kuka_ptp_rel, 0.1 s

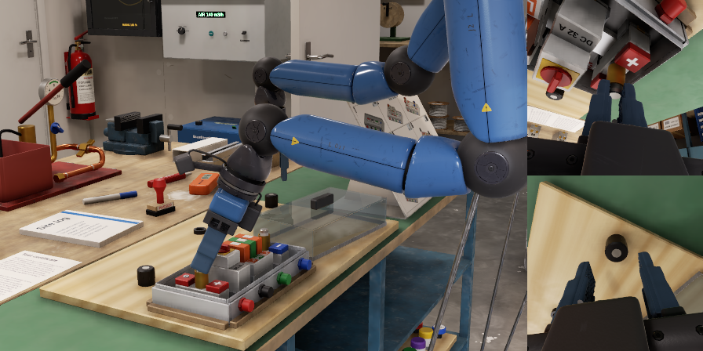R joints 3 29 64 0 -93 51, 605 -237 91, 0 1 -100, -81 -59 0, 49. L joints 7 -16 116 -8 -76 -163, 420 288 97, 39 18 -90, -41 91 0, 13. Torso joints 774. Base. Camera -200 1155 498, 49 -83 -25, -86 -51 -1

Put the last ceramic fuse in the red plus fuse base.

R: PTP_REL {A1 0.00, A2 0.28, A3 -2.45, A4 0.00, A5 2.17, A6 -0.01}
L: GRIP(0.0)
